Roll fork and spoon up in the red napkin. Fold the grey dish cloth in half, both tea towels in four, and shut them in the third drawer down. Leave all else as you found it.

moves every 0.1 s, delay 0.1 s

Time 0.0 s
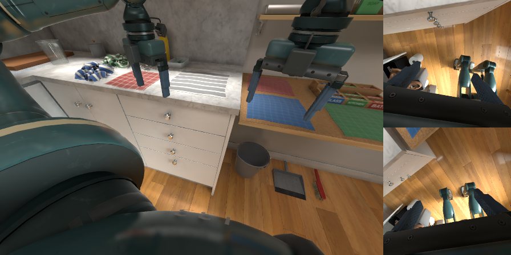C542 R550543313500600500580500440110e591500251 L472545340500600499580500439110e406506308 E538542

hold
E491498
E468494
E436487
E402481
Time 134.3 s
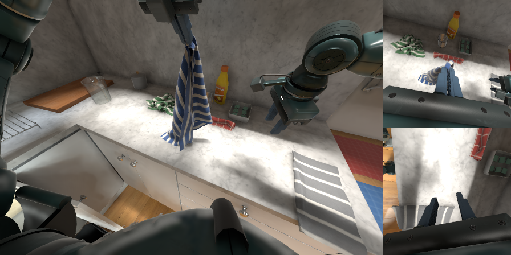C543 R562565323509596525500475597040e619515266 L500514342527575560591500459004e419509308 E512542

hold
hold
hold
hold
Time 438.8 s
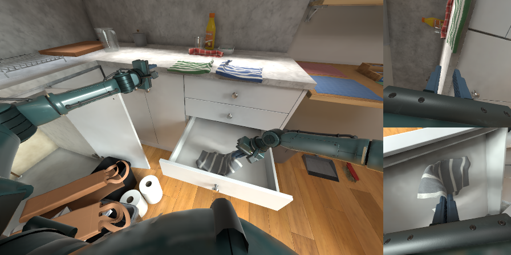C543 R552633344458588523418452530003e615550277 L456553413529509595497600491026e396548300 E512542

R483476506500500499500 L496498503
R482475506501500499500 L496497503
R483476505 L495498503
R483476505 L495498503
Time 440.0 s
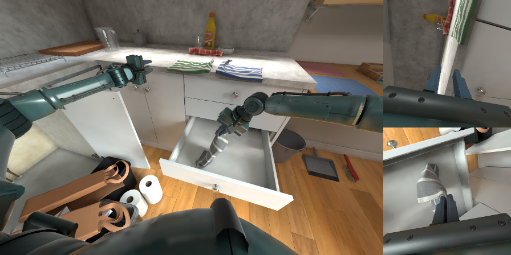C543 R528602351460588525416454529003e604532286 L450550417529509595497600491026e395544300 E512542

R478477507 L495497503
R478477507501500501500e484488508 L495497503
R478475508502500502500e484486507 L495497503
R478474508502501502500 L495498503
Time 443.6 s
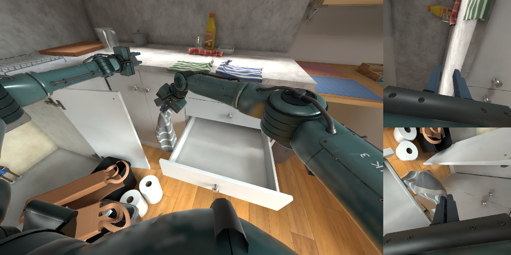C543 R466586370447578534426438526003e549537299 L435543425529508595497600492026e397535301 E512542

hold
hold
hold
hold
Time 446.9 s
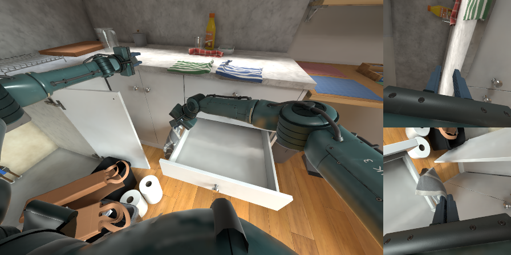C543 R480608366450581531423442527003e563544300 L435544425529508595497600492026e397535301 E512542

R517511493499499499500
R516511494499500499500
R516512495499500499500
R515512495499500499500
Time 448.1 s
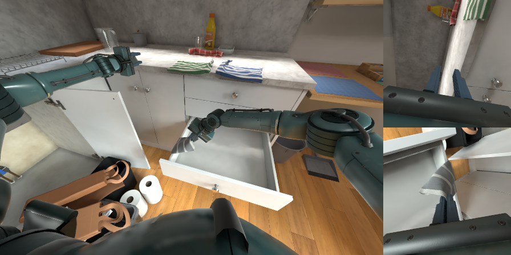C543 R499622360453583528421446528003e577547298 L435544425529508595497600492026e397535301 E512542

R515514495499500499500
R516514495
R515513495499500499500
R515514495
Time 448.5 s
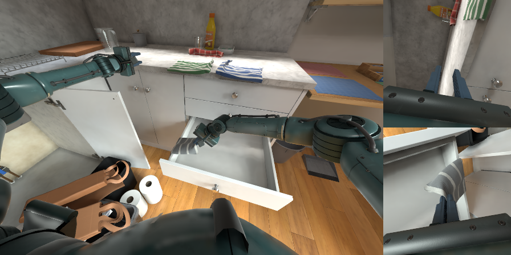C543 R506629357454585527420447529003e583551296 L435544425529508595497600492026e397535301 E512542

R514515495
R514515495500500499500e507505497
R514515496e506504497
R514515496499500500500e507506496
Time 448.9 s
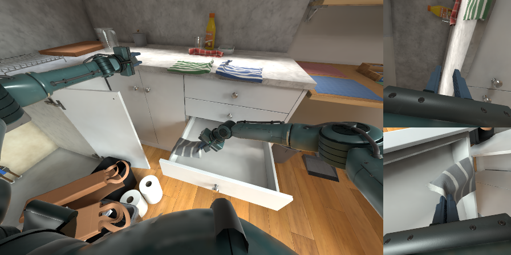C543 R512635356455585527419448529003e586553295 L435544425529508595497600492026e397535301 E512542

R515516495499500500500
R514516495
R514515495
R515514496499500500500
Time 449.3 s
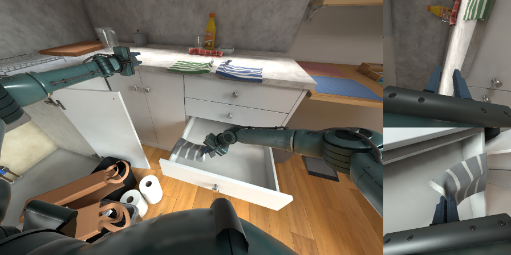C543 R518641354455586526419449529003e589556293 L435543425529508595497600492026e397535301 E512542

R514514495
R515513495
R515512495500500499500
R515511495
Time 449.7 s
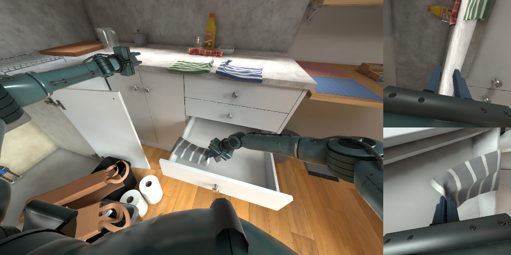C543 R524647352455586525419449530003e592561290 L435543425529508595497600492026e397535301 E512542

R516511495
R516509495499501500500
R517509495
R517509494e509503493
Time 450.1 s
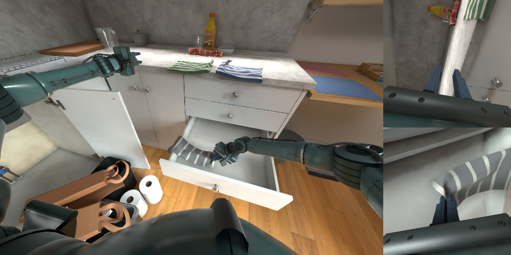C543 R532652350456586525419450531003e597564287 L435543425529508595497600492026e397535301 E512542

R518509494e510502493
R517508494e510503492
R517508494e510505491
R517506495e510504491
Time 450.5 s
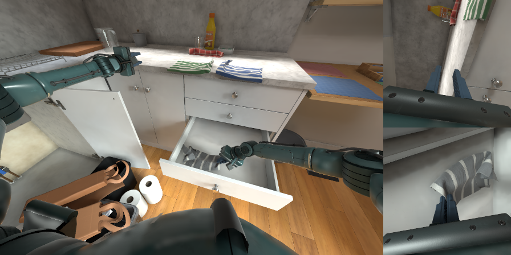C543 R538655348456586525419450531003e600565285 L435544425529508595497600492026e397535301 E512542

R518506494500501500500e511502491 L500500500
R517506494e510503491
R517505494e509503492
R517505494e509503491
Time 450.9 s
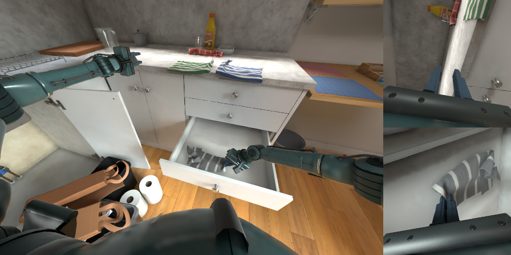C543 R546658345456586525419450532003e605566281 L435543425529508595497600492026e397535301 E512542

R517504495e509503491
R516504495e509503491
R516503494499501501500e508502492
R517503494
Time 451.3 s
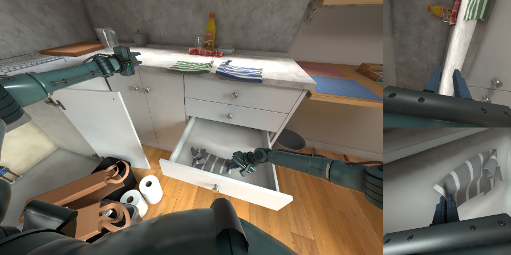C543 R553660343456586525420450532003e608568277 L435543425529508595497600492026e397535301 E512542

R517503495
R517504495
R517503494
R517503494
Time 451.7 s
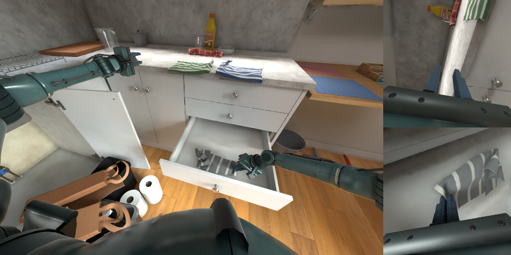C543 R560662341455586524420449533003e612569273 L435544425529508595497600492026e397535301 E512542

R516502495
R516502495
R517501495500501500500
R517502494
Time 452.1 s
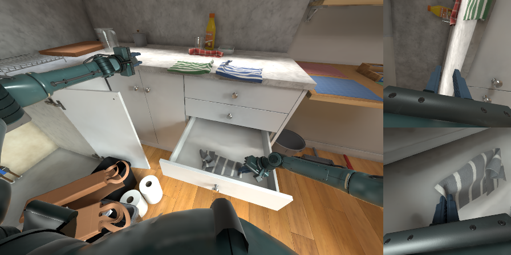C543 R567662339455586524420449533003e615570270 L435544425529508595497600492026e397535301 E512542

R516502494e506498494
R509501497e504496497
R504499500e502499499
hold
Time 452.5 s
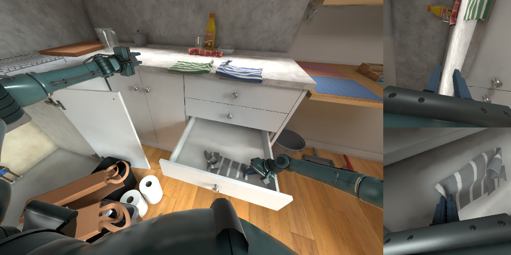C543 R573663337455586525421449533003e618569267 L435544425529508595497600492026e397535301 E512542

hold
hold
hold
R499501500
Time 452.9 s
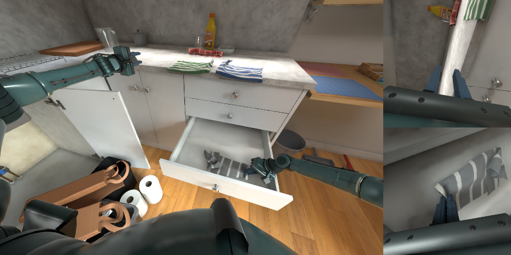C543 R573662337455586525421449533003e618569267 L435543425529508595497600492026e397535301 E512542

hold
hold
hold
R495492501
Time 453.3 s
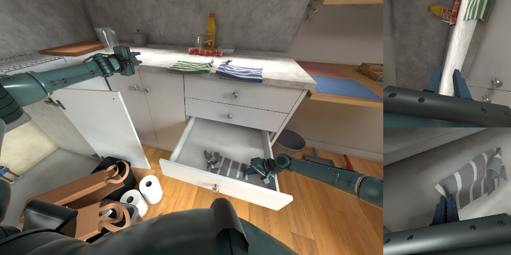C543 R573663337455586525421449533003e618569267 L435543425529508595497600492026e397535301 E512542

R490483503500499499500
R488479504
R488479504
R488480503500500499500
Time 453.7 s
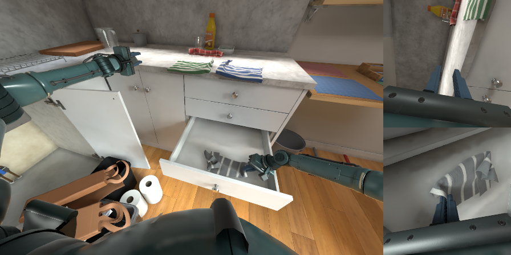C543 R568655338456587524420450533003e619564268 L435543425529508595497600492026e397535301 E512542

R487479504500499499500e500483508
R486479505
R486478505500499499500
R485477504
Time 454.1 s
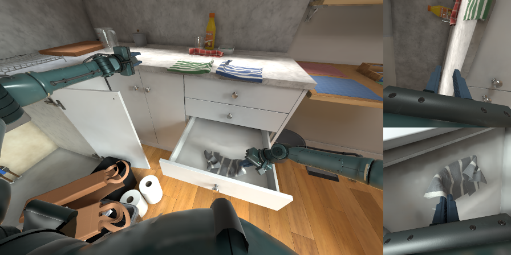C543 R564647340457587524419451532003e619559271 L435543425529508595497600492026e397535301 E512542

R485477505500499499500
R484477505
R484477505500499499500e496485508
R483476505e495483509
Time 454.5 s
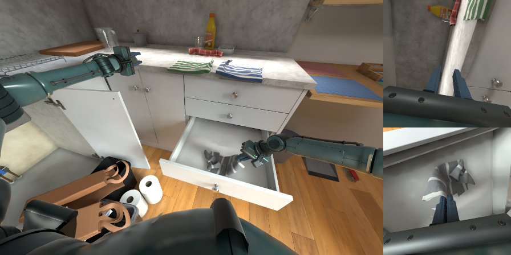C543 R556636342458588524417453531003e617552274 L435543425529508595497600492026e397535301 E512542

R483475506e495483508
R482474506500500499500
R482473506
R480473506
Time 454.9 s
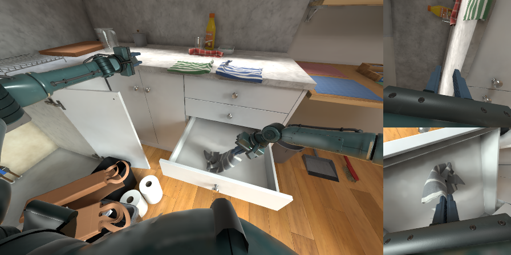C543 R549625344460588524417454531003e615545278 L435544425529508595497600492026e397535301 E512542

R481473507500499499500
R480473507
R480473507501500499500e489484510
R479475506e488484510
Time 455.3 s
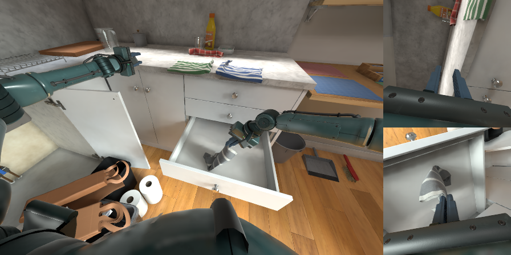C543 R541615347460589524416455530003e612541281 L435544425529508595497600492026e397535301 E512542

R479477507500500499500e487486510
R478479507e485489511
R478480508500499499500e483488511
R477483507501500499500
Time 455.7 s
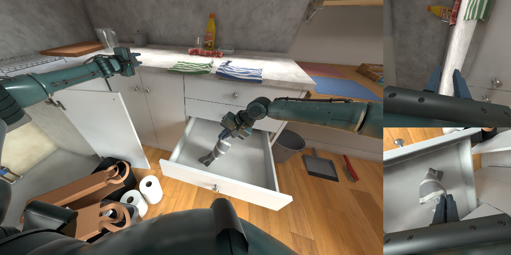C543 R532606349462589524416456530003e606535285 L435544425529508595497600492026e397536301 E512542

R477484508
R477485508500500499500
R477486508
R476487507
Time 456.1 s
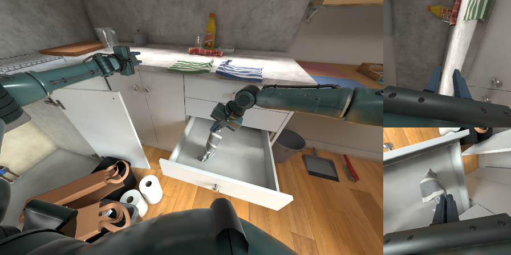C543 R521598353463590524415457530003e596530290 L435543425529508595497600492026e397535301 E512542

R477488508
R477489508501500499500
R476490508e477493509
R477491508500500499500e476492508
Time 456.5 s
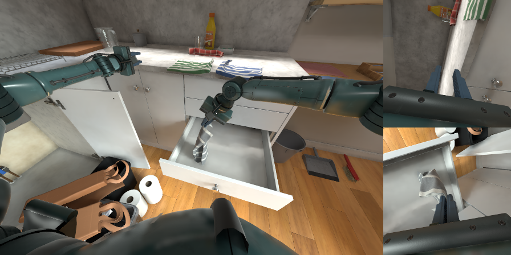C543 R512593355464590525414457529003e590529293 L435543425529508595497600492026e397535301 E512542

R478492508e478497507
R478492507500500499500e477499507
R477493507e477499506
R477493508501501499500
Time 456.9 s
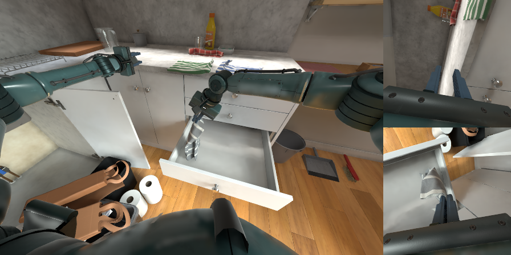C543 R502590358465590525414459530003e580527296 L435543425529508595497600492026e397535301 E512542

R479495507
R486497504
R495499502
hold
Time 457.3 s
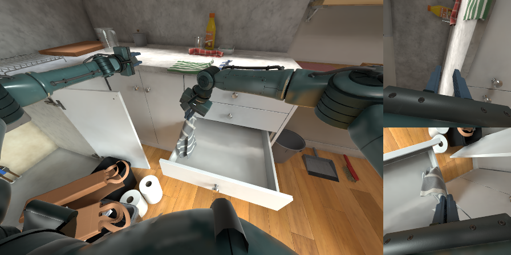C543 R495589361466590525414459530003e571528298 L435543425529508595497600492026e397535301 E512542

hold
hold
hold
R501500500
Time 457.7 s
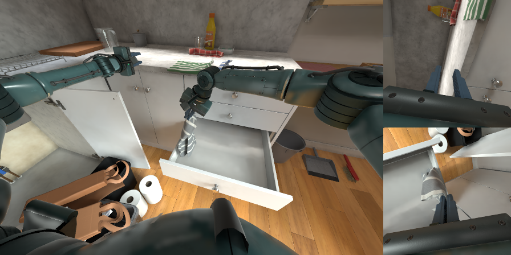C543 R495589361465590526414459530003e571528298 L435543425529508595497600492026e397535301 E512542

hold
hold
hold
hold
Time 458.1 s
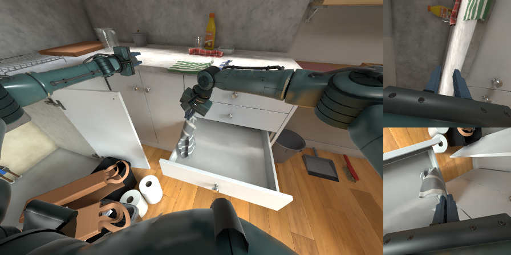C543 R495589361465590526414459530003e571528298 L435543425529508595497600492026e397535301 E512542

hold
hold
hold
hold
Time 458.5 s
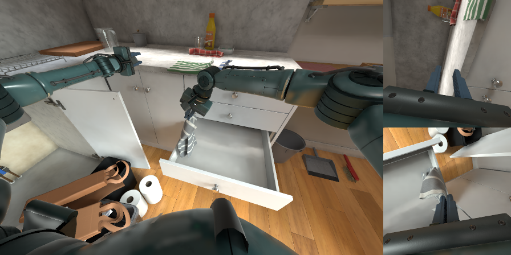C543 R495589361466590526414459530003e571528298 L435543425529508595497600492026e397535301 E512542

hold
hold
hold
hold
